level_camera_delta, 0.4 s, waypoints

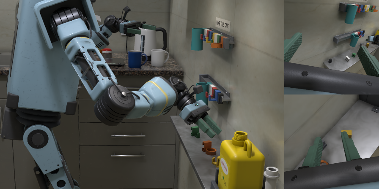R 253 472 1312, 66 58 -48, -59 -1 -81, 37. L 23 203 1989, 81 7 -59, -59 9 -80, 110. Base. Camera 572, 0 25 97, 100 -2 0

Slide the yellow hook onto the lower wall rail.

R497538469499525499500 B500500500
